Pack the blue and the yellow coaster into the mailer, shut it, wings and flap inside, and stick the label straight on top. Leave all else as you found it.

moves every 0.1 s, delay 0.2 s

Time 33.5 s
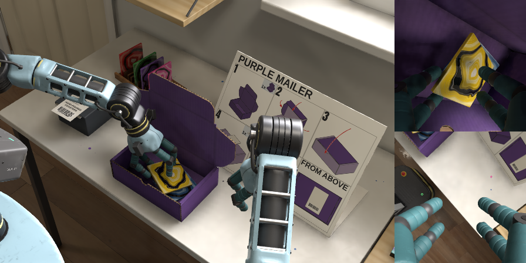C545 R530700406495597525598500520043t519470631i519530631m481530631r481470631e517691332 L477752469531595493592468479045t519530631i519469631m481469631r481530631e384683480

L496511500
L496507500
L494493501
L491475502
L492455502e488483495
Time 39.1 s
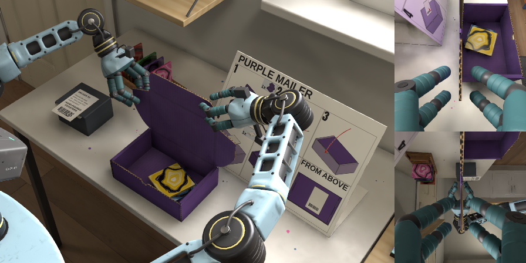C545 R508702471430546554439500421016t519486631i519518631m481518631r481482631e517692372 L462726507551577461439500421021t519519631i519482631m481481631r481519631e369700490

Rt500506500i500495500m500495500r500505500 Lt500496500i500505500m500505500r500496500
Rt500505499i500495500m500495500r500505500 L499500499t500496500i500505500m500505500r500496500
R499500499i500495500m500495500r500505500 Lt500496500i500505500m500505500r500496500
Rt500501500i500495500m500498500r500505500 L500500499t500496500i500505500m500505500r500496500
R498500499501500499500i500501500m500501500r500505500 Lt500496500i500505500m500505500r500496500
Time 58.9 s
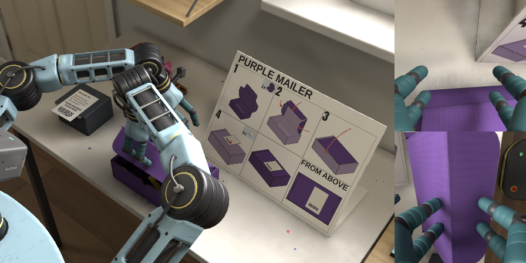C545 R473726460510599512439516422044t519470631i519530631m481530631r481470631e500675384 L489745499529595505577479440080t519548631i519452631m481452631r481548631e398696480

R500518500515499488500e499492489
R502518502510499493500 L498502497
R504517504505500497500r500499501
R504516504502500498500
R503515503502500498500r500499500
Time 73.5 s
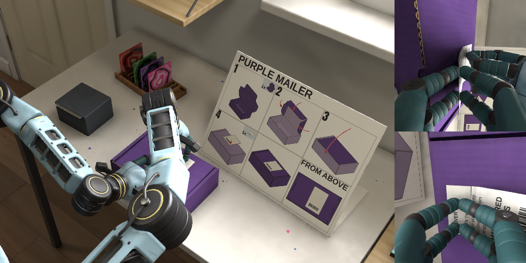C545 R489745473515597519440525424000t519493630i519505628m481505628r481493631e484691386 L476742457554547570529412537000t519506631i519492631m481493632r481507631e389692464

Rt500501500m500501501 Lt500508500i500493500m500488498
Lm500493498
hold
Rt500502499r500504498
hold
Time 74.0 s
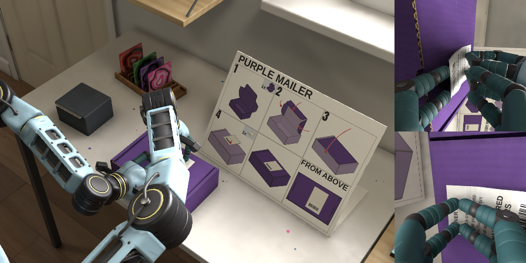C545 R489745473515597519440525424000t519492631i519505628m481505628r481493630e485691386 L476741457554546570528411537022t519519631i519481631m481480630r481518631e389692464

Rt500513494i500486493m500486493r500519490 Lm500496501
Rt500523486i500472481m500473481r500533476
Rt500527482i500466473m500466473r500539468
Rt500527482i500466473 Lm500497501
Rt500499502i500504504m500505504r500500502 Lm500497501
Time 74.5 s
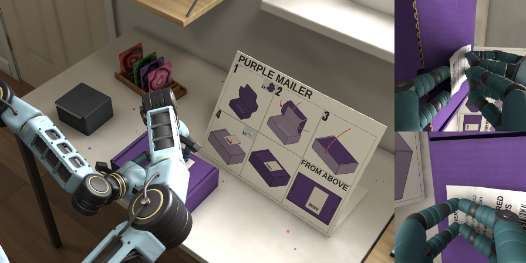C545 R489745473515597520440525424000t519494630i519504627m481504627r481494630e485691386 L476741457554547570528412537022t519519631i519481631m481479630r481519631e389692464

Rt500500502m500504504 L499501499m500498502
Ri500503503 L498501498
Rt500503500i500501503m500502503 L497501497
R500509500m500501502 L497501496m500498501
Rt500506497i500498499m500498499r500509496 L497500496
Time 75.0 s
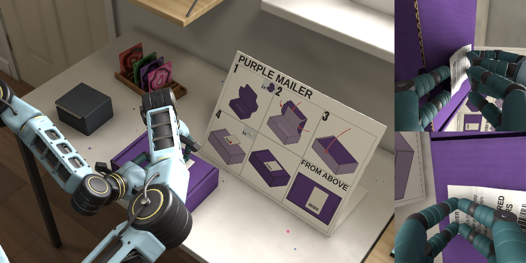C545 R489745473516597520440525424000t519492632i519504629m481504629r481492632e485691386 L476741457554547570529412537022t519519631i519481631m481480631r481519631e389692464

Rt500518490i500482489m500482489r500526485 L497500495m500498500
Rt500528482i500469476m500469477r500539471 L497500496
R500509500499499501500t500530480i500465472m500466472r500542466 L497500497m500501499
L497500497
Ri500466472 L496500496
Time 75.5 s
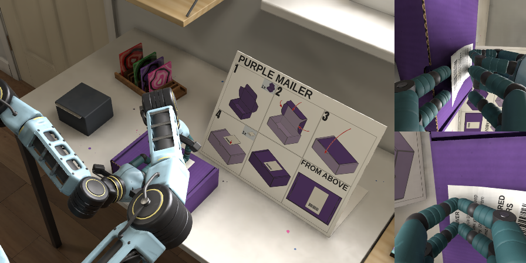C545 R489745473516597520440526424000t519494631i519503629m481503628r481493631e485691386 L474742455554547570529412537022t519519631i519481631m481479632r481519631e389692464

L496500495m500501500e501496497
R499507499 L495500493
R499499499 L493500492
R498491497 L492500490
R490489487 L491500490
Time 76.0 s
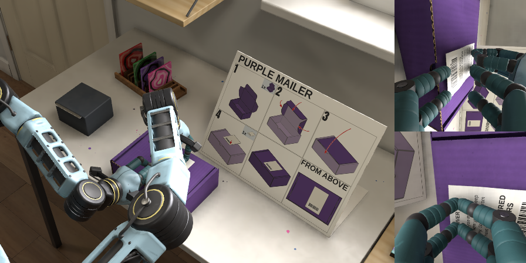C545 R489745473515597520441526424000t519494631i519503628m481502628r481493631e485691386 L473742453554547570529412537022t519519631i519481631m481481631r481519631e390691463

R481491476e507485481 L491499489
R481500476 L492499490
R488509484 L495499493
R495513493 L497500497
R498513498 L496500500499499501500
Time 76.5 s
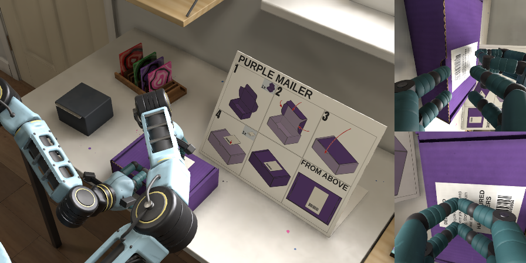C545 R484743468515597520441525423000t519494631i519503628m481502628r481494631e486687381 L470742449555547570529412537022t519519631i519481631m481481631r481519631e390690462

R498509499 L486496505496499503500
Rt500524485i500472479m500474480r500535474 L474491513492500506500
Rt500528481i500467472m500468473r500540466 L462486525488500510500
R499506500i500466472r500541466 L455483534485500512500
R499498500 L451482540484500513500
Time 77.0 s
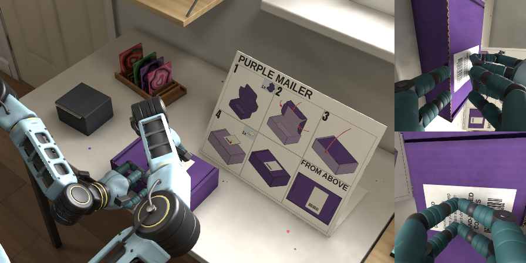C545 R484745466515597521441526424000t519494631i519503628m481502628r481493631e488687380 L464740450552553567532415542022t519519631i519481631m481481631r481519631e382689468

R497490497 L452482541484500512500e433499528
R489488486 L460485535487500510500
R480490475 L470488525491499507500
R481501475 L483493513495499505500
R488509483 L493496505
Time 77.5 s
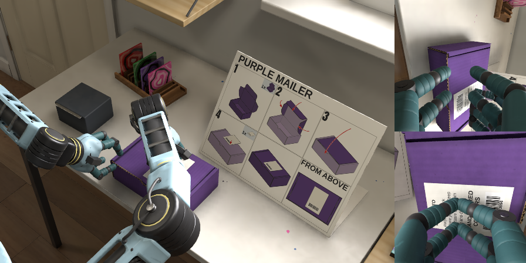C545 R482743464515597519441524423000t519494631i519503628m481502628r481494631e488685377 L445734466542574553545432558022t519519631i519481631m481481631r481519631e357688479

R495514492
R498513497 L500500500500500500500
R499509499t500526482i500469475m500471476r500538469
Rt500520487i500476483m500478484r500531478
Rt500521487m500477483r500532477
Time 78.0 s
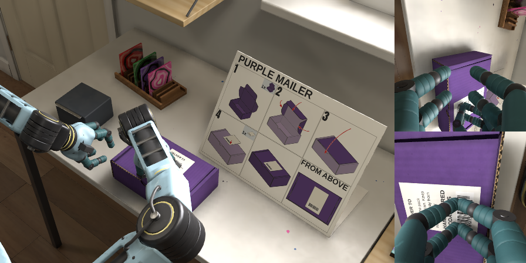C545 R478746459515597520441525423000t519494631i519503628m481502628r481493631e490685374 L442732468539577551547436561022t519519631i519481631m481481631r481519631e355688480

R500505500t500528481i500467472m500469473r500540466
R500495499
R499485499m500468474
R499483499t500529481i500466472r500541466
hold
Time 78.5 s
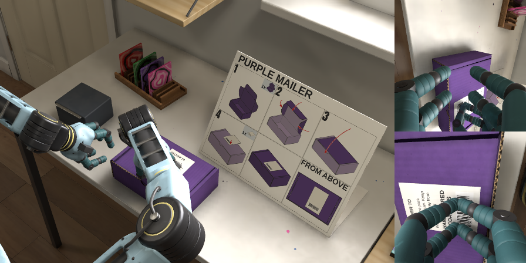C545 R478745459515597519441524423000t519494630i519503628m481502627r481493631e490684374 L442733468540577551547436560022t519519631i519481631m481481631r481519631e355689480

R499495499
hold
hold
hold
Rt500526483i500469476m500471478r500538470
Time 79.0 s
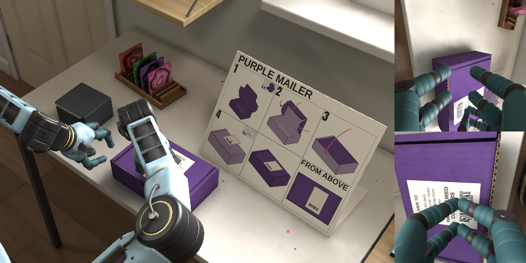C545 R477742459515597519441524423000t519494631i519503628m481502627r481493631e489683374 L442732468540577551547436560022t519519631i519481631m481481631r481519631e355689480

Rt500520488i500477484m500479485r500531479
R500500499t500514492i500485490m500487491r500522486 L500500498
Rt500507496i500494496m500496497r500513493
Rt500501499i500503500m500504501r500503498
Rt500500499m500504501
hold
R500499499t500501500r500502499
R500492499t500496502i500505502m500505502r500496501 L497497502t500512500i500488500m500487500r500513500
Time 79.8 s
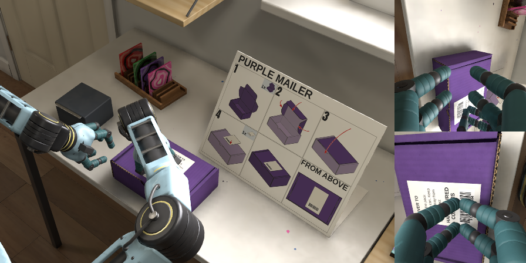C545 R478742459515597519441524423000t519493630i519507629m481507628r481494631e489684374 L442733468540577551547436560022t519519631i519481631m481481631r481519631e355689480

R500479499t500474507i500528508m500527507r500473507 L494493507499500501500t500524500i500476500m500475500r500525500
R506468491501500499500t500450504i500552505m500551504r500447504 L490487513497500502500t500534500i500466500m500466500r500535500
R518461477503500498500t500447498i500553500m500552500r500444499 L487483518496500503500t500533500i500466501m500465500r500534500
R531463460504500496500i500538495m500537495e513489453 L485480521496500504500i500473499m500474499r500527499
R542468447506500495500 L485479521496500504500t500513499i500484499
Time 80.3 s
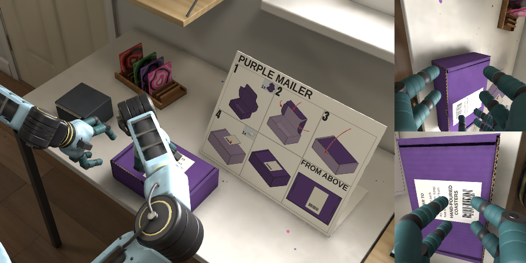C545 R479735457515597520441525423067t519457637i519540637m481541636r481461638e490681370 L440730471539578549548438562076t519548632i519455632m481455632r481545632e351689480

R549474440506500495500i500507497r500493497 L485479522495499504500r500507499
R552477437506501495500t500499499m500502499 L484479522495500504500
R547480443505501495500r500500499 L486481520496500503500
R536485455504500496500 L488486516497500502500m500499500
R523490470502500497500t500501500 L492491510
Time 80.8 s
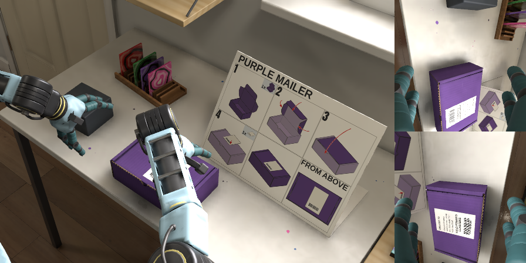C545 R496723438521594528443535426112t519433632i519567631m481567631r481433632e496681347 L434722479534583544551444566112t519566631i519434631m481435631r481566631e344689481

Ri500499500m500499500r500501500 L495495505499499501500
L498498502
hold
hold
hold
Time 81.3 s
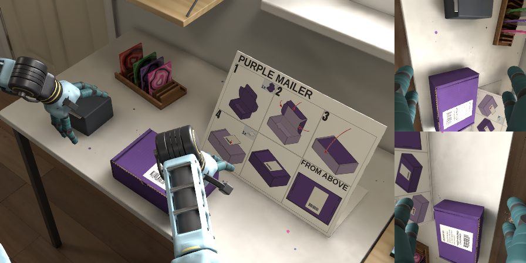C545 R506718425524592532444540428112t519434631i519566631m481566631r481434631e498687334 L431718483532585541552448568112t519566631i519434631m481434631r481566631e341689481

hold
hold
hold
hold
hold
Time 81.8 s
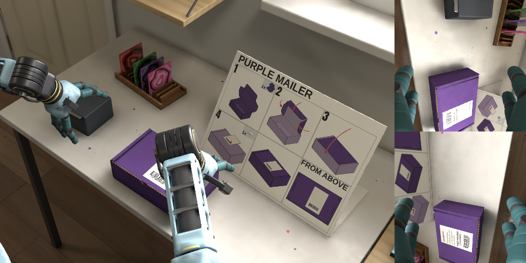C545 R506719425525592532444540428112t519434631i519566631m481566631r481434631e498687334 L431718483532585541552448568112t519566631i519434631m481434631r481566631e341689481

hold
hold
hold
hold
hold
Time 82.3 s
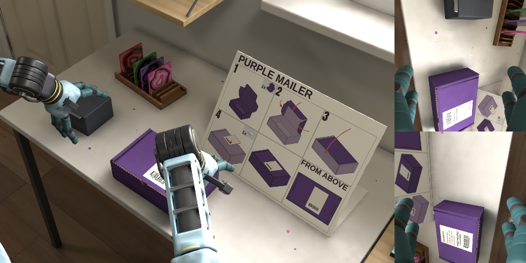C545 R506719425525592532444540428112t519434631i519566631m481566631r481434631e498687334 L431719483532585541552448568112t519566631i519434631m481434631r481566631e341689481

done
